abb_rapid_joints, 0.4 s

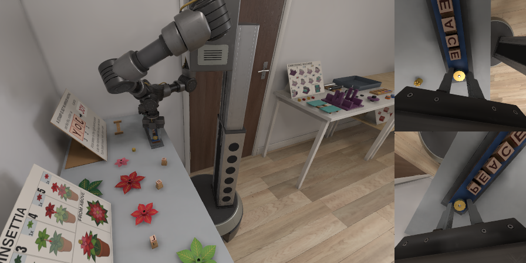R joints 3 6 -37 98 48 -99 14, 377 -158 846, 0 0 -100, 42 91 0, 31. L joints 64 -2 -123 92 -59 -27 -91, 319 26 845, 0 0 -100, -99 11 0, 31. Torso joints 939. Base. Camera 193 921 1441, -10 -84 -54, -99 12 1
T_ROB_R: MoveAbsJ [3.1,6.5,-37.3,97.7,48.3,-99.3,14.2], vmax, fine, tool0;
T_ROB_R: g_MoveTo 31.4;
T_ROB_L: MoveAbsJ [63.7,-2.4,-123.1,92.4,-59.4,-27.4,-91.4], vmax, fine, tool0;
T_ROB_L: g_MoveTo 30.7;
Set_torso [938.9];
Set_base [0.0,0.0,0.0];

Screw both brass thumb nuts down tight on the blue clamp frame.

T_ROB_R: MoveAbsJ [1.5,10.6,-40.5,108.0,49.5,-97.9,17.5], vmax, fine, tool0;
T_ROB_L: MoveAbsJ [69.0,-0.1,-120.4,107.7,-63.6,-34.6,-80.8], vmax, fine, tool0;
